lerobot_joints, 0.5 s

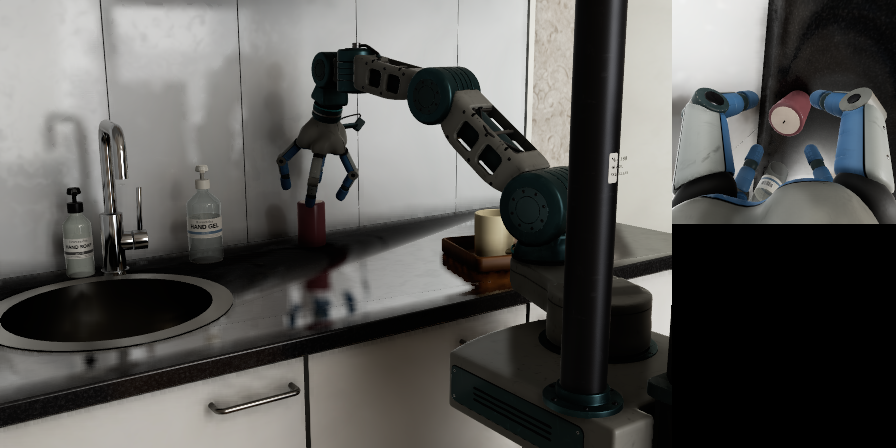R joints 20 -33 44 44 10 72 -143, 786 40 1025, 34 2 -94, -77 58 -27, 95, tips 0 -57 157, 57 0 157, 0 57 157, -57 0 157. Torso joints 551. Camera -636 831 1286, 84 -50 -20, -51 -86 -2
{"j1.pos": 20.5, "j2.pos": -33.0, "j3.pos": 43.8, "j4.pos": 44.4, "j5.pos": 10.4, "j6.pos": 72.0, "j7.pos": -142.9, "grip.pos": 59, "thumb_x.pos": 0.0, "thumb_y.pos": -56.7, "thumb_z.pos": 157.0, "index_x.pos": 57.5, "index_y.pos": 0.0, "index_z.pos": 157.1, "middle_x.pos": 0.0, "middle_y.pos": 57.3, "middle_z.pos": 157.3, "ring_x.pos": -57.3, "ring_y.pos": 0.0, "ring_z.pos": 157.4, "t1.pos": 551.0}

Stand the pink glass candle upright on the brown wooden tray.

{"j1.pos": 26.0, "j2.pos": -39.7, "j3.pos": 48.1, "j4.pos": 47.3, "j5.pos": 8.5, "j6.pos": 64.9, "j7.pos": -139.5, "grip.pos": 48, "thumb_x.pos": 0.0, "thumb_y.pos": -46.8, "thumb_z.pos": 157.0, "index_x.pos": 43.9, "index_y.pos": 0.0, "index_z.pos": 156.1, "middle_x.pos": 0.0, "middle_y.pos": 43.7, "middle_z.pos": 156.2, "ring_x.pos": -43.7, "ring_y.pos": 0.0, "ring_z.pos": 156.3, "t1.pos": 552.1}
